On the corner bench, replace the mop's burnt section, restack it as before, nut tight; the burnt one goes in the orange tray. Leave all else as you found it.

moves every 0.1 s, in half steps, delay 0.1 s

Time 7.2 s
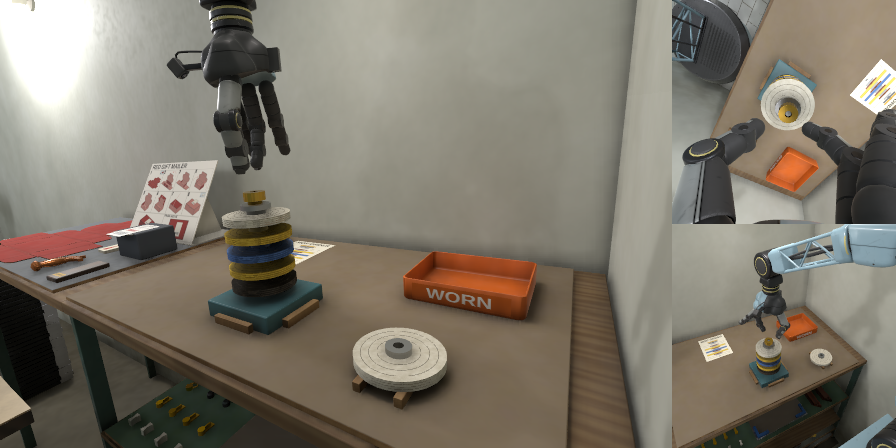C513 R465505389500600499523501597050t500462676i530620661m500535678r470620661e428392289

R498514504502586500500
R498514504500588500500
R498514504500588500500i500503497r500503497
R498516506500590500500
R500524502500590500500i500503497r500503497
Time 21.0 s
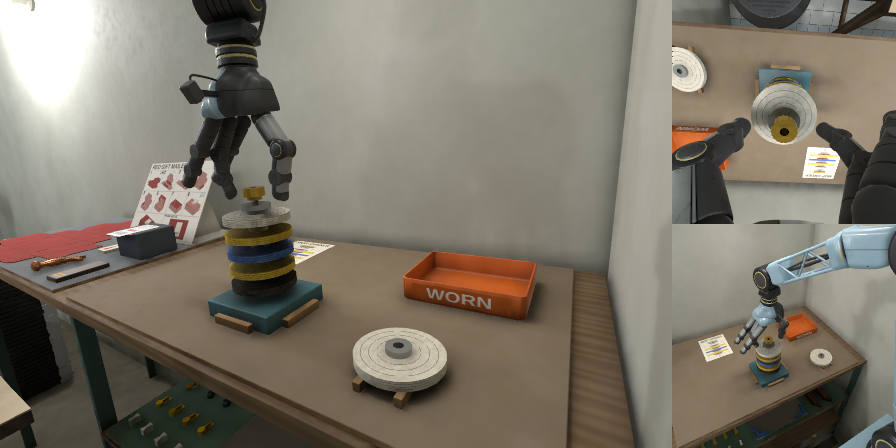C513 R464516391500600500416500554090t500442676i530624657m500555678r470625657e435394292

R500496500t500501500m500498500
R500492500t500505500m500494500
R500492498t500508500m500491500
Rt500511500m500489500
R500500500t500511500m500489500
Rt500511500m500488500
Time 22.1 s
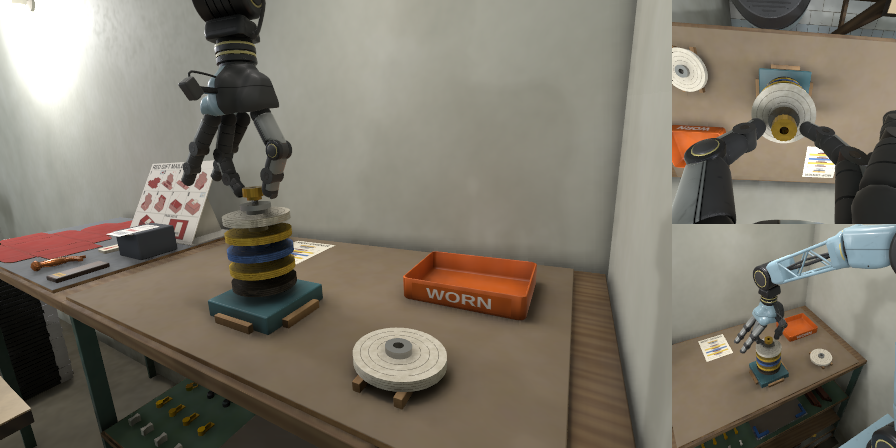C513 R464515391500600500416500554036t500468676i530624657m500527678r470625657e435394292

Rt500506500m500501500
Rt500504499m500493498
R500500500500496500500t500512495i500495505m500478492r500496503
R498500500500482500500t500520492i500493506m500465486r500493506
R500498500500464500500t500523490i500493506m500463483r500493506
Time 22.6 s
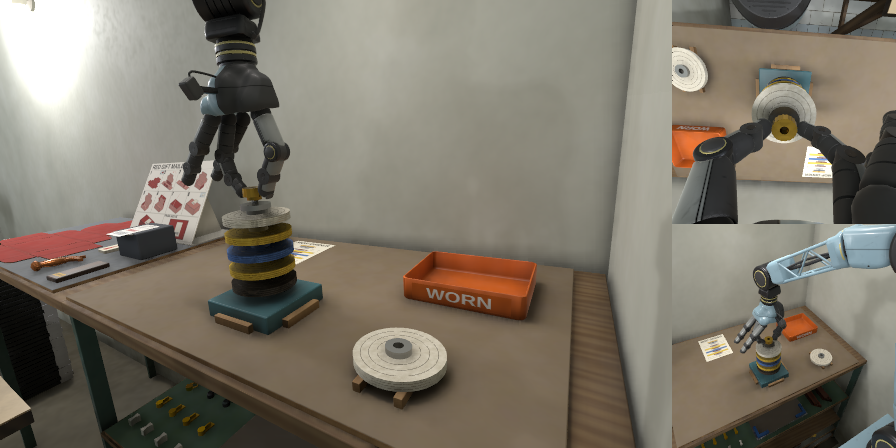C513 R464515391500600500414500550029t500472676i530621660m500525678r470621660e435394291

R500498500500438500500t500523491i500492506r500492506
R500498500500420500500i500492506r500492506
R500500500500410500500i500492506r500492506
R500498500500408498500i500492505r500492505
R500496500500414500500i500492505r500492505
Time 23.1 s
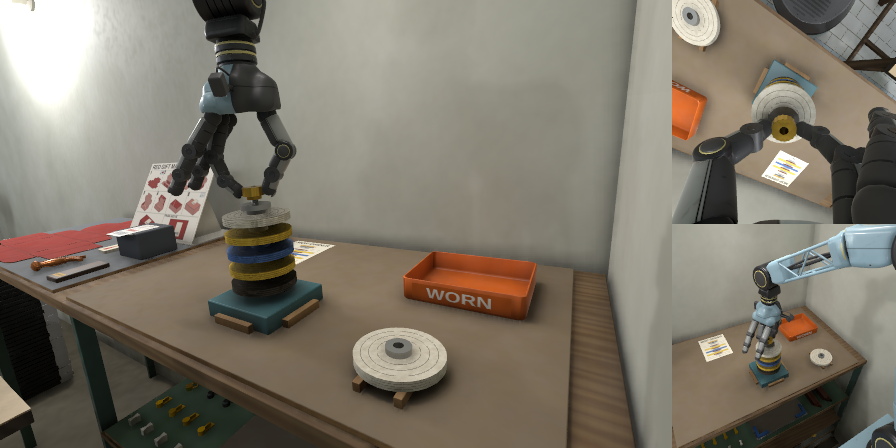C513 R464515391500600500400500494029t500473675i530611668m500525678r470611668e438394291

R500494500500426500500i500494504r500493505
R500496500500448500500i500493504r500492504
Ri500495502r500495503
Ri500498501r500500499
R500498500i500498501r500498501
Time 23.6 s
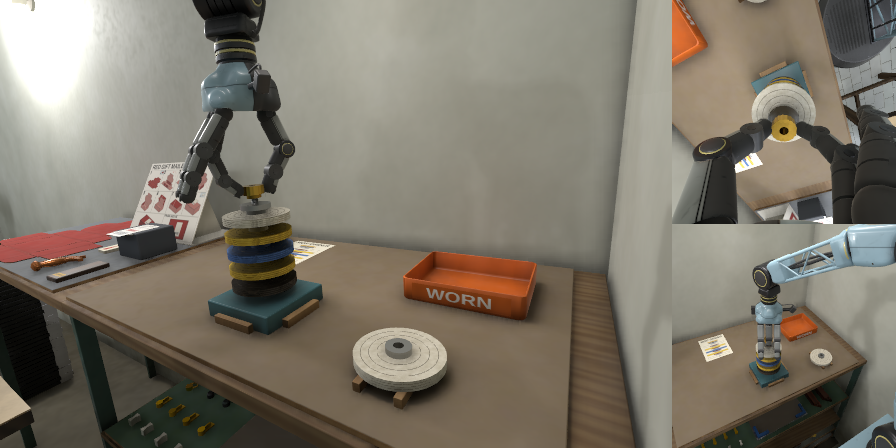C513 R464515391500600500414500449029t500473675i530600674m500525678r470600674e439395290

R500498500500500500500i500496502
Ri500497501r500496502
hold
Ri500498501m500463483
Ri500497501r500498500
R500496500
R500484500r500498501
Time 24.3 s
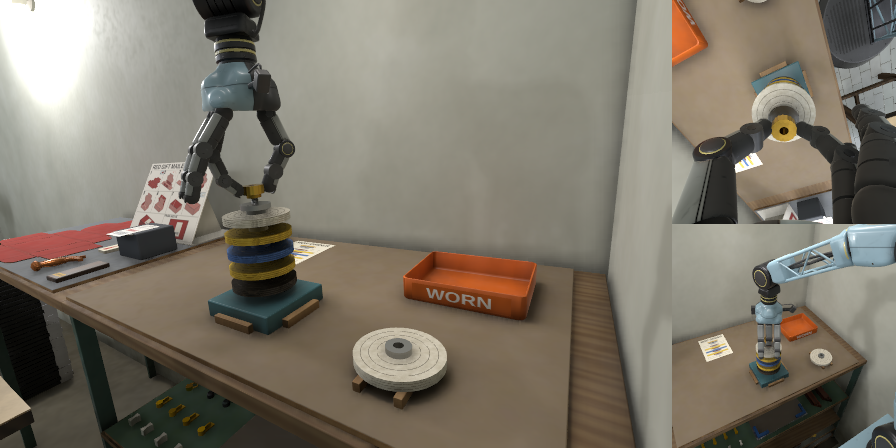C513 R464514391500600500414500450029t500473675i530595676m500525678r470596676e439394290

R496470500500502500500
R486456506500508500500
R472454518500518500500
R448468534500536500500
R426486548500550500500
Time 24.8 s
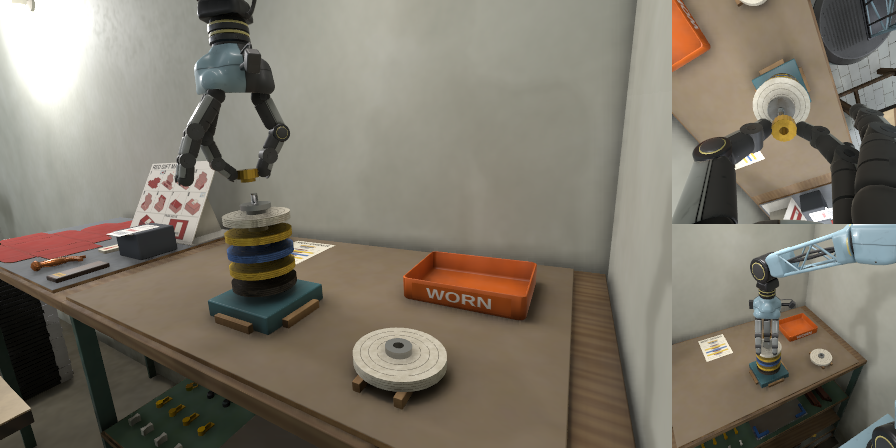C513 R461506393500600500410500457029t500473675i530594676m500525678r470595676e436394289

R412498558500560500500
R408500562500564500500
R406502562500564502500
R404504560500564502500
R408516558502564500500
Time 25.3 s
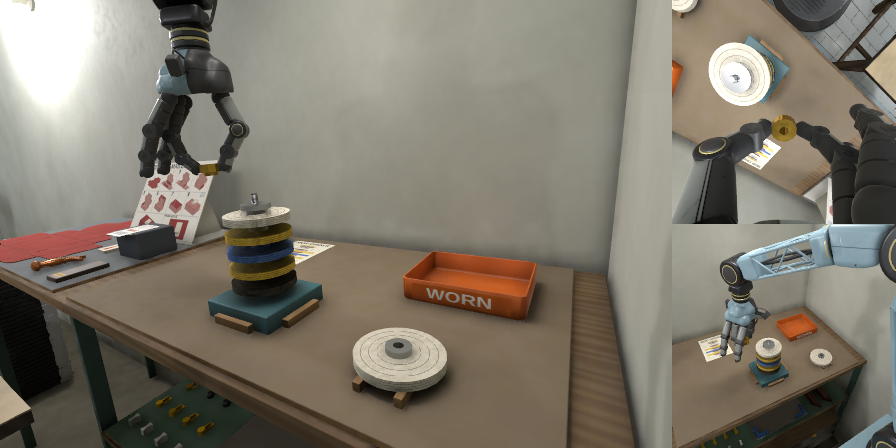C513 R438506408500600499400500509029t500473675i530594676m500525678r470595676e432397301

R414534556502560500500
R428556546502548500500
R446576536500536502500
R466590522502524502500
R480596512502516500500
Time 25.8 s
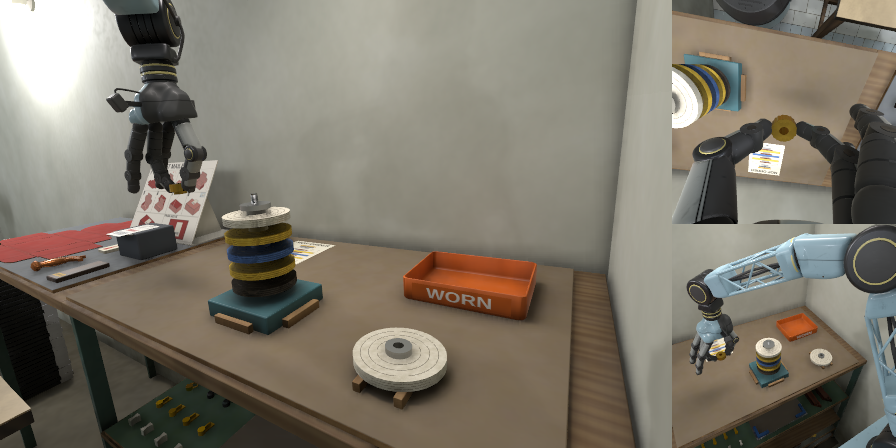C513 R420518420500600499414501550029t500473675i530595676m500525678r470595676e429403316

R492600504
R498600500
R502600500
R502600498
R500598500
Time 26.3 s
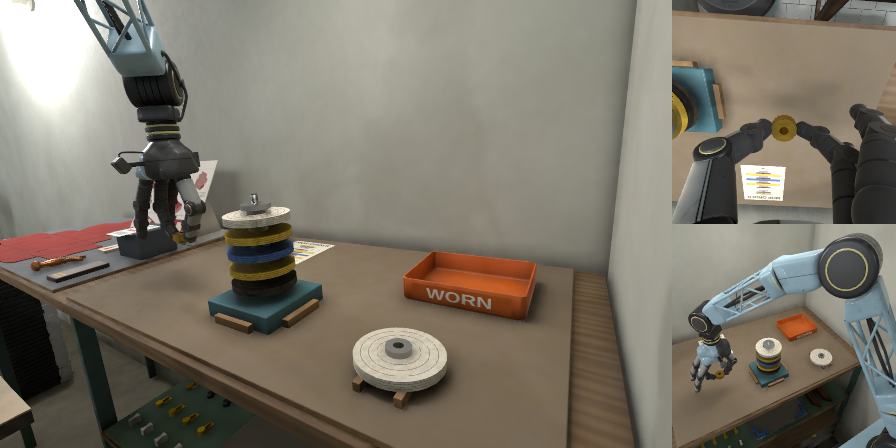C513 R418544421500600500416501554029t500473675i530595676m500525678r470595676e430410327

R502590498
R502566498
R502540498
R500516500
hold
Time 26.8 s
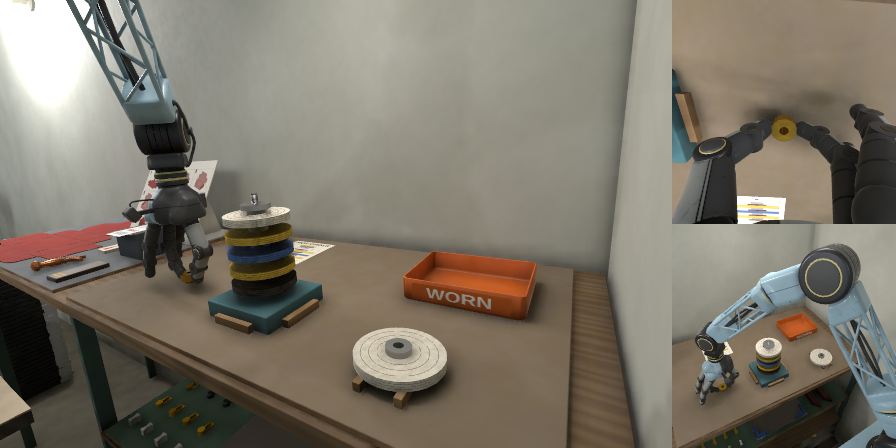C513 R418562421500600500416500554029t500473675i530595676m500525678r470595676e431416334

hold
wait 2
R500500500t500522492m500465485
R500506500t500511497m500482494
R500512500t500499500m500499500
Rm500501500
